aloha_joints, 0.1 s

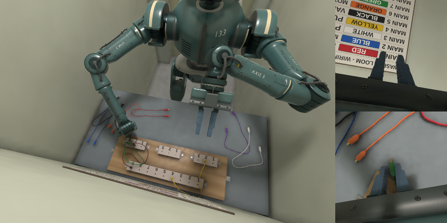R joints 85 41 -123 82 81 -76 7, 452 -348 27, -16 -38 -91, -65 73 -18, 17. L joints 96 24 -69 114 47 -104 75, 511 58 450, 82 0 -57, 0 100 1, 22. Torso joints 452. Base. Camera 676 18 906, -41 -16 -90, -24 97 -6
[1.673, 0.423, -1.197, 1.994, 0.829, -1.813, 1.316, 0.20, 1.482, 0.712, -2.144, 1.438, 1.412, -1.328, 0.124, 0.15, 0.452, 0.000, 0.000, 0.000]

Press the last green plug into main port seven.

[1.673, 0.422, -1.197, 1.994, 0.829, -1.812, 1.316, 0.20, 1.480, 0.711, -2.144, 1.434, 1.413, -1.326, 0.120, 0.15, 0.453, 0.000, 0.000, 0.000]
